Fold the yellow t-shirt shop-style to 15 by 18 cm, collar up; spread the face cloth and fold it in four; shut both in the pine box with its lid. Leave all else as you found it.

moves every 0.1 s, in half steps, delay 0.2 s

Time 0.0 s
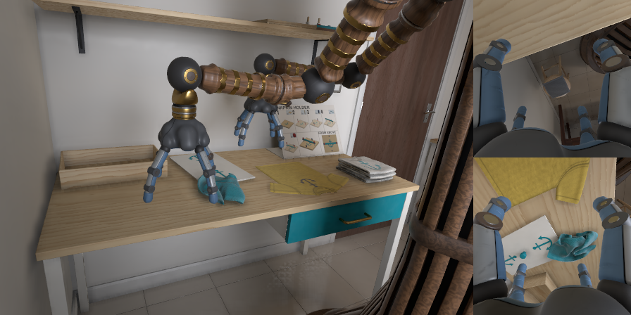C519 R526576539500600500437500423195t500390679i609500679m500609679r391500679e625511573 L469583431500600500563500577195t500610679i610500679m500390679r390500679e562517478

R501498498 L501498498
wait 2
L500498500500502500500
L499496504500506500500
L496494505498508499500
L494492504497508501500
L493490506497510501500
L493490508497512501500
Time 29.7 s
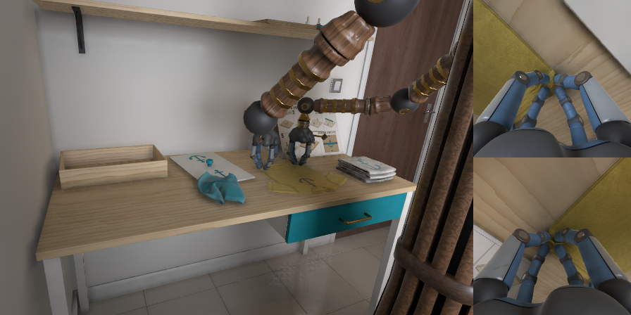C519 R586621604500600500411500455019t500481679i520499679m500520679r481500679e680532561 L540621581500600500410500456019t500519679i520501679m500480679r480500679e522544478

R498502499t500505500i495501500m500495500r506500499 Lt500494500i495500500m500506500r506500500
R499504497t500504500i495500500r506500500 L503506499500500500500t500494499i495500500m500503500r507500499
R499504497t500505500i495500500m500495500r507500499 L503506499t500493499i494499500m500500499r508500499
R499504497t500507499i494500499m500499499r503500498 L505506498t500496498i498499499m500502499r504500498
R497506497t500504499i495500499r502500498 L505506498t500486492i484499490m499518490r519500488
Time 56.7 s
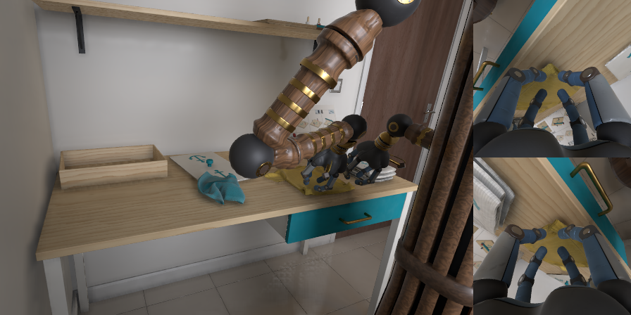C519 R629608533478586546409499458040t500470679i530500679m500530679r470500679e705560417 L582608511480586546409501459040t500530679i529500679m500470679r470500679e513557418

L504500500
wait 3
R501494503499500497500 L500494500498500499500
R503488508 L498488499496500499500
R506480513498502499500 L493478497493500497500
R507472520496502499500 L488470497489500496500
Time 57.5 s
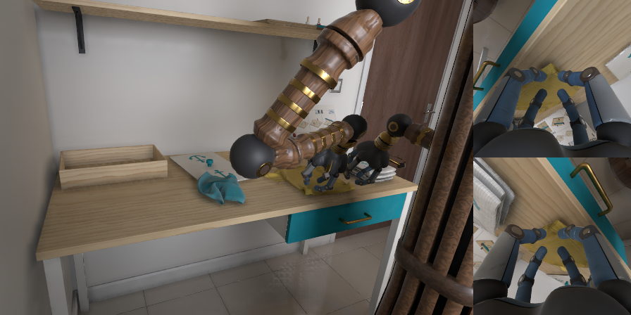C519 R629608533479586545409500458040t500470679i530500679m500530679r470500679e705561418 L582608512480587546409501459040t500530679i529500679m500470679r470500679e513557418

R508466529 L484466498485500494500e510504497
R508466533497500497500 L478464500483500495500e516508498
R510470536494500498500 L476464501481498495500
R511472539494500498500 L471466502478498491500
R511472539 L468466505478500491500
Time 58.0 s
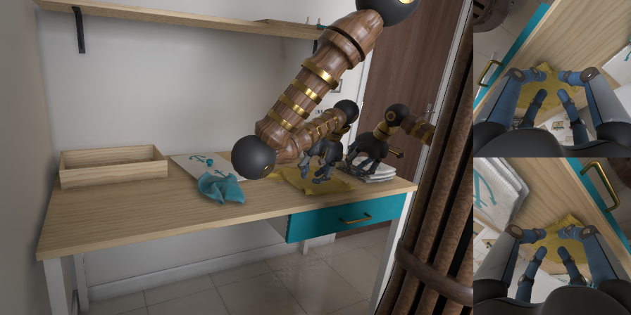C519 R631600540481588543409501459040t500470679i530500679m500530679r470500679e701565426 L578600511484592535409500459040t500530679i529500679m500470679r470500679e514557418

R511474539498500499500 L465468508478500491500e505504526
R511478539496500499500 L460470508476500491500e485492537
R512480541 L458472509478500491500e472482543
R510484540496500499500 L460474510480500492500e464474542
R508488533 L464480510481500493500e459468538
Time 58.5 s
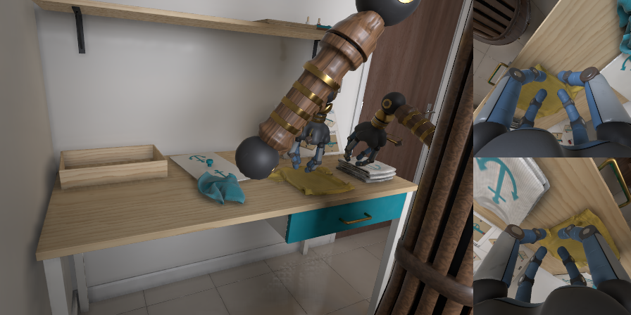C519 R633594551482590540409500458040t500470679i530500679m500530679r470500679e694571440 L568592512493599514409500458040t500530679i529500679m500470679r470500679e516558423

R506492522 L476486508488498493500e464470527
R506496511 L486490503494498498500e474478518
R505496504 L494494500498500499500e486488509
R502498501500500500500
hold
